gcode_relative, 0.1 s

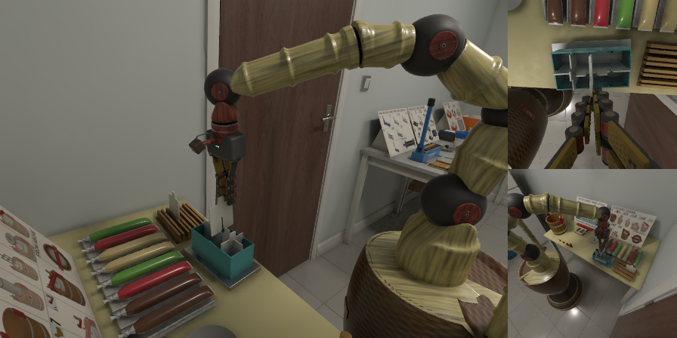R 557 26 194, -6 -8 -99, 84 -54 0, 2. Base. Camera 392 662 540, 15 -92 -37, -98 -19 7

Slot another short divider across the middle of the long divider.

G91 G1 X0.0 Y0.2 Z-3.6 A0.0 B0.0 C0.0 S0.0
